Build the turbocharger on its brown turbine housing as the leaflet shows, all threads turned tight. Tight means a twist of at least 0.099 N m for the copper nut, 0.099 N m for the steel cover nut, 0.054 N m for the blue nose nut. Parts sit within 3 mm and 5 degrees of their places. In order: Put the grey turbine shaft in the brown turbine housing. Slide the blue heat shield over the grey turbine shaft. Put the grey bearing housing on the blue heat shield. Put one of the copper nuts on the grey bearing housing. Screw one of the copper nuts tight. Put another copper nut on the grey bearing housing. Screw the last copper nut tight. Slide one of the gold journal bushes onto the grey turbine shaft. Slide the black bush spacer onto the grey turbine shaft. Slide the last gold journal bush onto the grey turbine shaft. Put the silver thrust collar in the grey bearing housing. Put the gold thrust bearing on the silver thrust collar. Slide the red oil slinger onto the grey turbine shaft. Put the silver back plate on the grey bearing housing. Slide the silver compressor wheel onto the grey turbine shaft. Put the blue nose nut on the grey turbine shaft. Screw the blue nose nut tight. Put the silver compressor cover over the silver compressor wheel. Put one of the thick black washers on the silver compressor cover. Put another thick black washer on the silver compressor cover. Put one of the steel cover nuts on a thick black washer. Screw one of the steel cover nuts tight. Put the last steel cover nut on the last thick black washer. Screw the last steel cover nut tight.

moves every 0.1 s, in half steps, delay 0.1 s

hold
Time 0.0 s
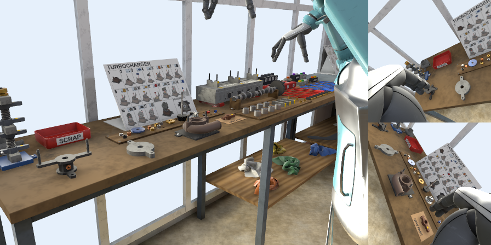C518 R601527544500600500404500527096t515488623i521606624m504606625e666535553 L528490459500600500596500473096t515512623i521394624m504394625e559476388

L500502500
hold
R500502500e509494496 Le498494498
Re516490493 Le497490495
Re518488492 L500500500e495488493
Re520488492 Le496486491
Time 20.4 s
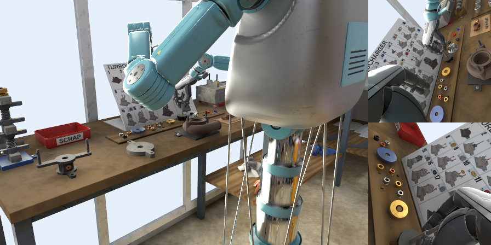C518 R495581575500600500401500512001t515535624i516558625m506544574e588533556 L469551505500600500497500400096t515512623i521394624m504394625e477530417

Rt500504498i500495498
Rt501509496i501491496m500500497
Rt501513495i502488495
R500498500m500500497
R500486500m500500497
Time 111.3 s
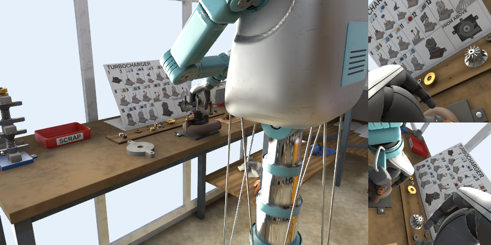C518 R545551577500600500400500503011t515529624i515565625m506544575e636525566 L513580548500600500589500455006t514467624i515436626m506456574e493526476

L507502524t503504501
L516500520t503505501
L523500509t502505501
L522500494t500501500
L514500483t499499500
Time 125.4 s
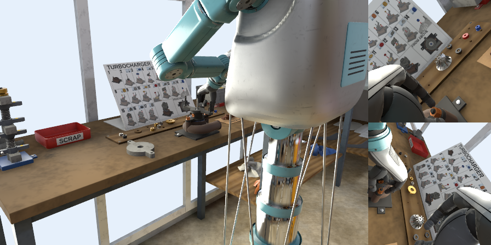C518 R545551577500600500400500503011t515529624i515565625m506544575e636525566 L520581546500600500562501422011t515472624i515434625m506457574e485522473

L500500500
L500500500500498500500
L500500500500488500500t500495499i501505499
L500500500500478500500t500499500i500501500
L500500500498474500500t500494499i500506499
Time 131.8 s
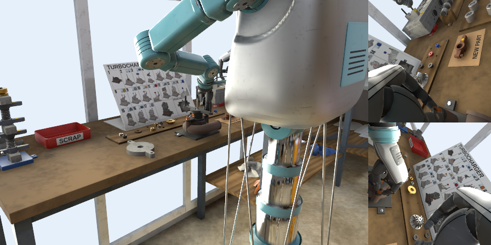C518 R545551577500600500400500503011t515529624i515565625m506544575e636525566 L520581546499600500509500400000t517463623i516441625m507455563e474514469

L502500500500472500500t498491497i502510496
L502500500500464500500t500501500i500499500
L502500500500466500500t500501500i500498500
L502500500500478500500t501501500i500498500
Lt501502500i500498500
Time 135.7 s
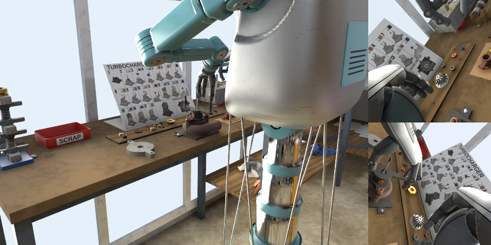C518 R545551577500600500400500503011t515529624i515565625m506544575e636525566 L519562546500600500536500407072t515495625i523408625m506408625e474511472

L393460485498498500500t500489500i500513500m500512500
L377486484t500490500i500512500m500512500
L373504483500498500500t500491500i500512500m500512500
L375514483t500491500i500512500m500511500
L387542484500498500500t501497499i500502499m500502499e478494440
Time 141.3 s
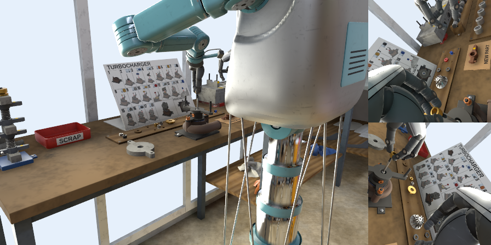C518 R545551577500600500400500503011t515529624i515565625m506544575e636525566 L510556537500600500505500400008t515466624i525443626m506442625e462504457

L500524498
L498538500
L500548502
L502548500
L500542500502500500500
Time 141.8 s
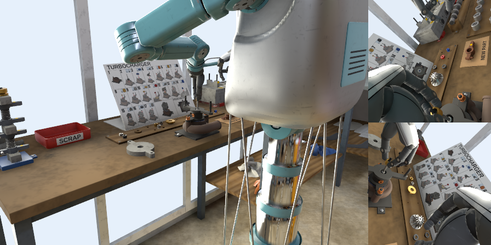C518 R545551577500600500400500503011t515529624i515565625m506544575e636525566 L510564537500600501505501400008t515466624i525443626m506442625e464509456

L498532500
L500522498i498505499e502504500
L500510500e500498502
Lt501496499i499504499
Lt500498500i500501499m500501500
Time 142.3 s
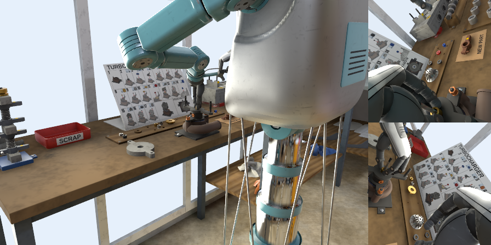C518 R545551577500600500400500503011t515529624i515565625m506544575e636525566 L511572537500600502505502400008t515466624i524443626m506442625e466512455

Lt500501500i501499500m500499500
Li500498500m500498500
Lt500502500i500498500m500497500
Lt500502500i500497500m500497500
Lt500503500i500496500m500497500
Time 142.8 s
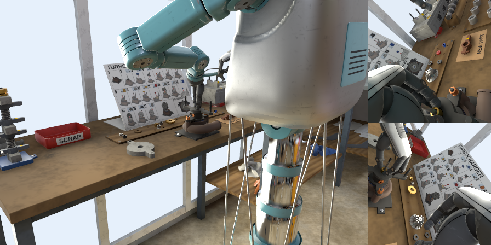C518 R545551577500600500400500503011t515529624i515565625m506544575e636525566 L511572537500600502505502400012t515468624i524441626m506440625e466512455

hold
hold
hold
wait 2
L500486500i500497500m500499500
L500468500i500498499
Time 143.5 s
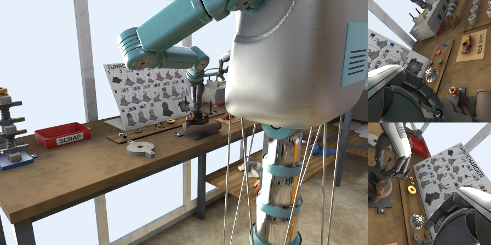C518 R545551577500600500400500503011t515529624i515565625m506544575e636525566 L511572537500600502505502400018t515470624i524437626m506437625e466512455

L500454500
L500446500
L494442499i499500500
L481448494498502500500t501501500m500499500
L446468484498506500500
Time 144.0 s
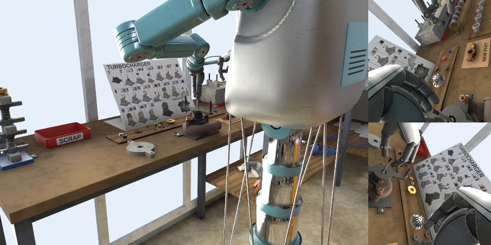C518 R545551577500600500400500503011t515529624i515565625m506544575e636525566 L510560537500600502505502400020t515470624i524435625m506436625e463507456

L411492477500512500500e464458437
L388514470500516500500
L379528466498516500500
L379540466498516500500
L380548466500516500500
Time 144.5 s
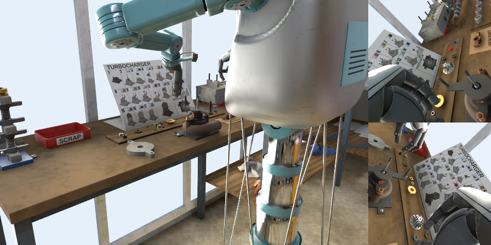C518 R545551577500600500400500503011t515529624i515565625m506544575e636525566 L487559530500600501494501400021t515471624i523435625m507435625e455497440

L382550467500516500500
L382554467500518502500
L384558469498518502500
L390562470498516502500
L409560474500514502500
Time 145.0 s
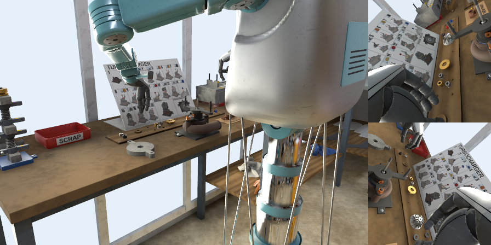C518 R545551577500600500400500503011t515529624i515565625m506544575e636525566 L455573521500600500479500402021t515471624i523435625m507435625e454496433

L433560479500512500500
L461550490
L486540497
L498522500
hold
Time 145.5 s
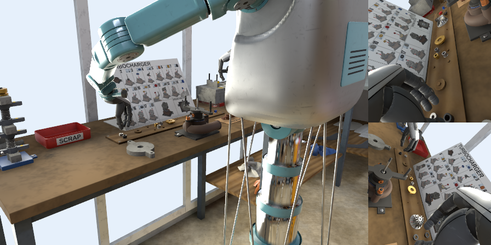C518 R545551577500600500400500503011t515529624i515565625m506544575e636525566 L440587517501600500472500404021t515471624i523435625m507435625e459507438

hold
L500500500500502502500
L500500500
hold
L500502500
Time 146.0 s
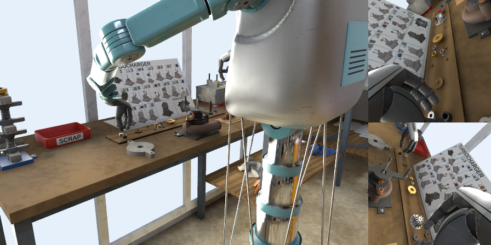C518 R545551577500600500400500503011t515529624i515565625m506544575e636525566 L440588517500600500471499404021t515471624i523435625m507435625e459507439

L500508500
L500516500
L502524500502500500500
L502528500
L500526498
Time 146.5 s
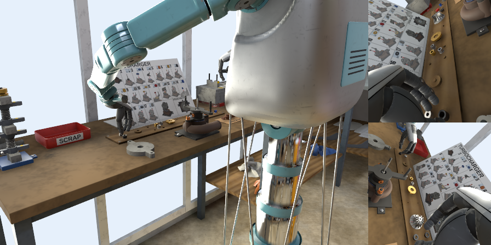C518 R545551577500600500400500503011t515529624i515565625m506544575e636525566 L440591517500600500471500404021t515471624i523435625m507435625e460509440

L500520500t500498500i500502500m500502500
L500510500t500496500i500504500m500504500
Li500504500m500504500
Lt500496500i500505500m500504500
L500500500t500497500i500505500m500504500
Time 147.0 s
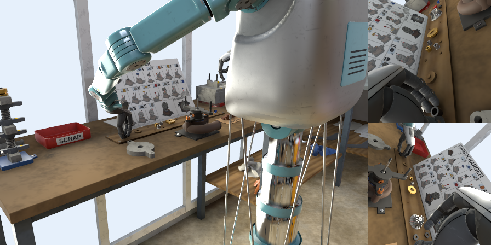C518 R545551577500600500400500503011t515529624i515565625m506544575e636525566 L440595517500600500471500404014t516468624i523439625m507439625e462512441

Lt500497500i500505500m500504500
Lt500501500i501500500m500505500
Lt500499500i500501500m499500500
Lt500494498i499503499m500501499
Lt500492498
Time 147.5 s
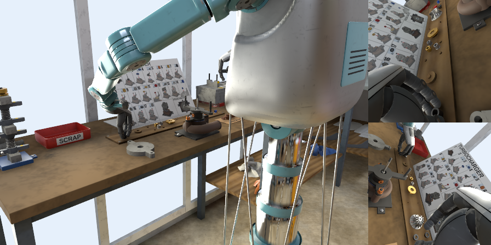C518 R545551577500600500400500503011t515529624i515565625m506544575e636525566 L440595517500600500471500404011t515468625i524442626m506443626e462512442

L500498500t500494499
L500486500m500502499
L504472501500498500500e485478486
L521462507500496500500e478466477
L546454514500492500500
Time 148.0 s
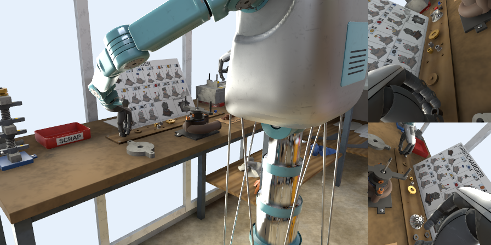C518 R545551577500600500400500503011t515529624i515565625m506544575e636525566 L440592517500600500471500404009t515466625i524442626m507442625e460510440

L577448523500490498500t501495498i500504499
L598444529500486498500t501494498m500503499
L608444529500484498500
L610444530500484498500
L612444532498484498500
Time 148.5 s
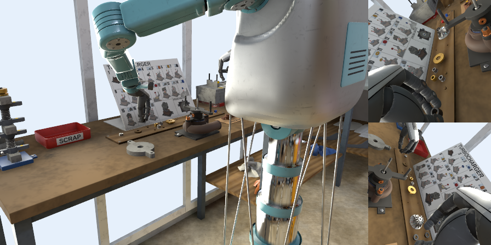C518 R545551577500600500400500503011t515529624i515565625m506544575e636525566 L461579523499600500481500402009t515466624i524443626m507442625e455497436

L612442532500484498500
L611440534500484500500
L609440534500482500500
L605442533500484500500
L602448530500486498500
